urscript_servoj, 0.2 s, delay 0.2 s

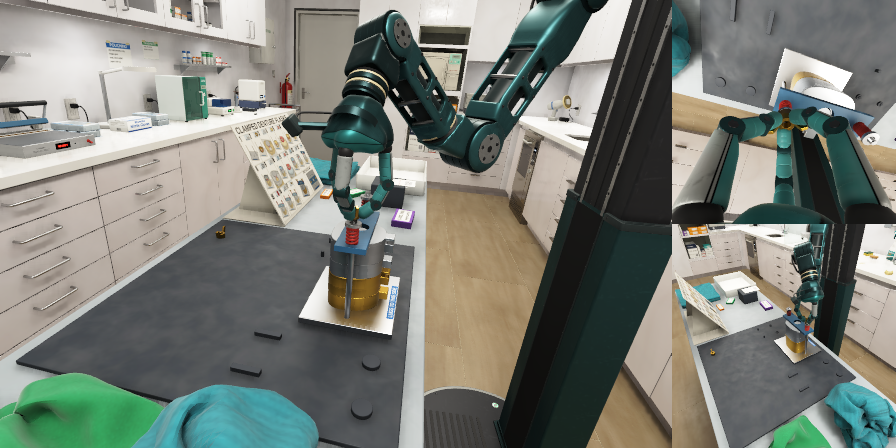R joints -36 29 105 22 -99 154, 431 306 1100, 0 -2 -100, -30 -95 2, 12, tips 0 -11 151, 14 8 152, -13 7 152. Torso joints 827. Base. Camera 397 826 1287, 10 -92 -38, -99 -13 5
servoj([-0.6328, 0.4992, 1.8254, 0.3844, -1.7305, 2.6898])
rq_move(235)
set_thumb([0.000, -0.011, 0.151])
set_index([0.014, 0.008, 0.152])
set_middle([-0.013, 0.007, 0.152])
set_torso([0.827])
set_base([0.000, 0.000, 0.0000])

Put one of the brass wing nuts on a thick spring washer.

servoj([-0.6330, 0.4938, 1.8149, 0.3833, -1.7156, 2.6842])
rq_move(204)
set_thumb([0.001, 0.014, 0.135])
set_index([-0.025, -0.011, 0.119])
set_middle([0.027, -0.010, 0.118])
set_base([0.000, 0.000, 0.0002])
